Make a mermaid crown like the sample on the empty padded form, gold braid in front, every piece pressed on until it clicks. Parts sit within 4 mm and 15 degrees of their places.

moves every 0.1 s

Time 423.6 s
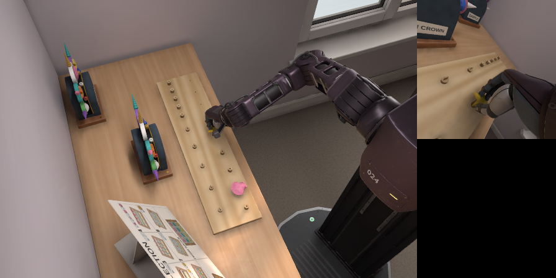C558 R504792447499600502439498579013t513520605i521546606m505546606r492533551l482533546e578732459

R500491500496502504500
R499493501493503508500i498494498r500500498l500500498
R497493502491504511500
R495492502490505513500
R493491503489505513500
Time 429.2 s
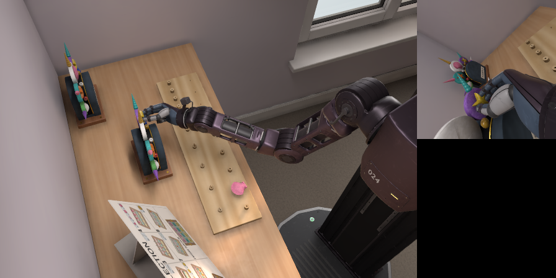C558 R450766440404507474479541589013t512520605i520545605m505546606r491536547l482535543e560761408

hold
hold
R495500497500500500500
hold
hold
Rt502509498i498495498m500496498
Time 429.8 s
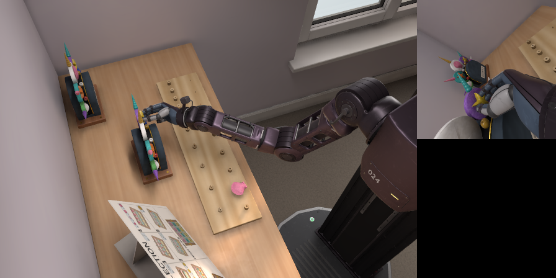C558 R450765440404507473478542588013t512520605i520545605m505546606r491536547l482535543e560761410

Rt501503499i499498499m500499499
Rt500499500i500501500m500501500
Rt500496500i500503500m500503500
Rt500494500i500504500m500505500
Rt501485500i501518499m500520499r500500503l500500501
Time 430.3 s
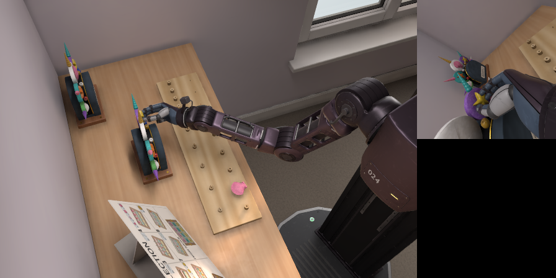C558 R450765440404507473478542588016t512520604i520548606m505548606r491536547l482535543e560761410

Rt501484500i501521498m500522498r500499503l500498505
Rt501483500i499516499m500514499r500498506l500499503
Rt501483500i499504500m500502500r500499504
Rt501483500i499498501m501497501r500500503l501500501
Rt502484500r500500502
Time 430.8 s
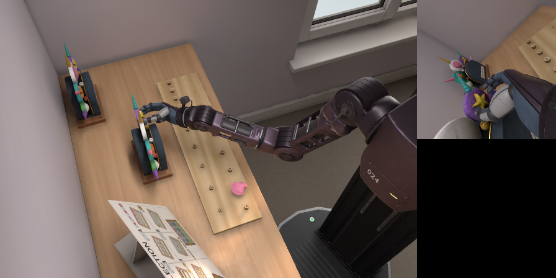C558 R450766440404507473479542588042t512513603i520567605m505567605r492534553l481534546e560761410

Rt502485500
Ri500499500l500500501
Rt501489500r500500501l500500501
Rl500500501
Rt501492500l500500501
Rt501493500l500500501
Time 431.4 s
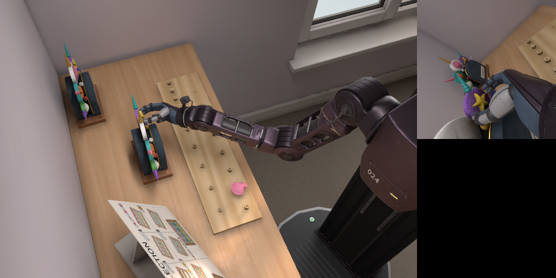C558 R450766440404507473478542588047t513505604i520565605m506565606r492534555l482533549e560761410

Rt501494500l500500501
Rt500496500
Rt500497500
Rt500497500
Rt500498500
hold
Rt500499500
hold
Rt499499500
Rt499500500
hold
Rt499501500
hold
Rt499501501
Rt499502501
hold
Rt499502500
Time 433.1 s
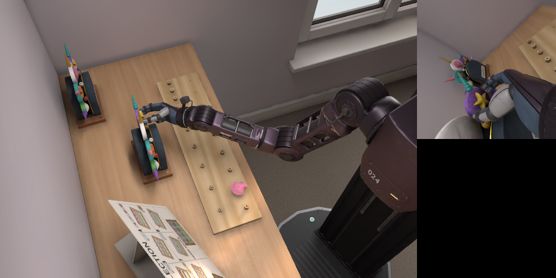C558 R450765440404507473478542588045t512508605i520565605m506565606r492534555l482533549e560761410

Rt499503500
hold
Rt500503500
hold
Rt500504499
hold
hold
hold
Rt500505500
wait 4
Rt499506501
hold
hold
hold
Rt500506500
hold
hold
Rt500507499
hold
hold
R502501500500503500500
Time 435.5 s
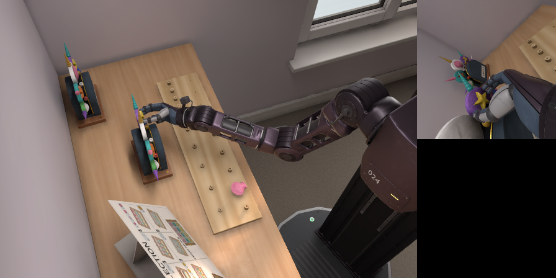C558 R450765440404507473478542588044t513509604i520565605m506565606r492534555l482533549e560761410

R509501502500504501500
R513501504500505501500
R513500505t500502500
R506501507500502501500
R500504510
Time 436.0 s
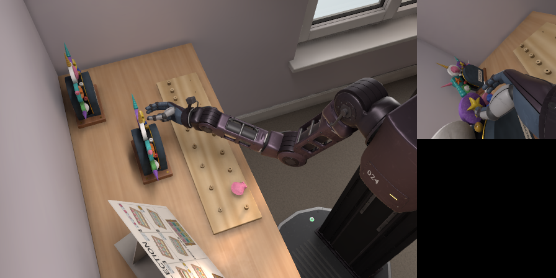C558 R454766443402505478482542589038t513515604i520565605m506565606r492534555l482533549e563763407

R496504509
R495504506
R494501502
R494500498
R493499496
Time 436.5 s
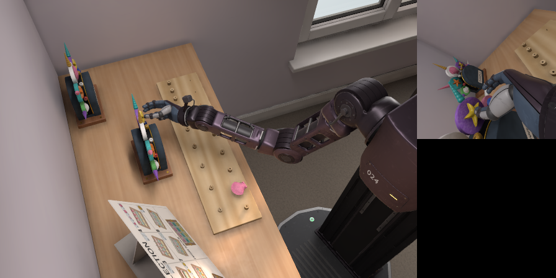C558 R451768445402505479482542589038t513514604i520565605m506565606r492534555l482533549e560762409

R492499496
R489500495t500499501
R487500495
R487500495
R488500495
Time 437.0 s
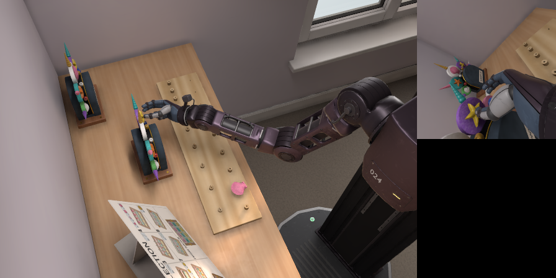C558 R451767445403504478481542589038t511515604i520565605m506565606r492534555l482533549e559761409

R493501496
R499501498t502498501
R503500500
R506499501
R507499501e506502503
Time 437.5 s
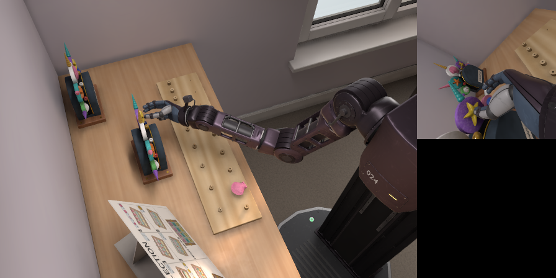C558 R452768445403505478482542589039t514514605i520565605m506565606r492534555l482533549e561762409

R506499501t499499500
Rt499500500
Rt499501500
hold
R501499499
hold
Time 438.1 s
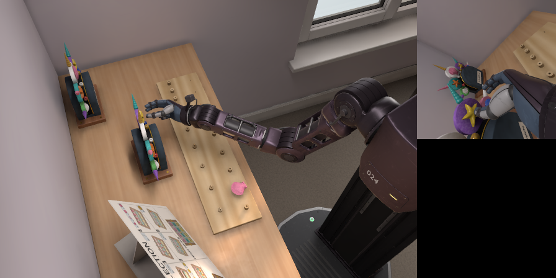C558 R453768446402505479483542589039t513514605i520565605m506565606r492534555l482533549e563762410

R505499500
R507500501
R506500501
hold
hold
R500499499
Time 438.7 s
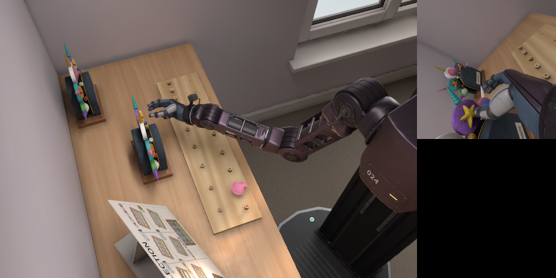C558 R455768446402505479483542589039t513514605i520565605m506565606r492534555l482533549e565763411

hold
Rt500497500i499504501m499496498
Rt500490501i498512502m499483489
Rt500482500i495519500m499476476
Rt500479498i495519497m500477465
Ri495512497m501488470
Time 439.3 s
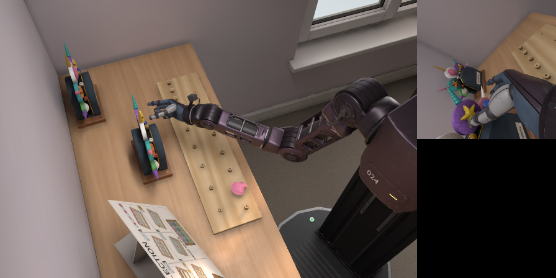C558 R455768446402505479483542589052t513498605i516584606m504540581r492534555l482533549e564763411

Rt500492498m501496485
Rm500498494
Rm500500496
hold
Rm500501498
hold
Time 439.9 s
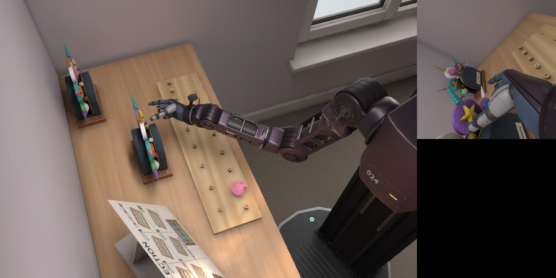C558 R455768446402505479483542589061t512490603i513589604m505537562r492534555l482533549e564763411

hold
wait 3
R504500500503497501500t500505501i500495501
R508500500505494503500t500510499i499488497
R513501499508491506500t500513494i500487494
R516501497511489508500t500507495i500494494
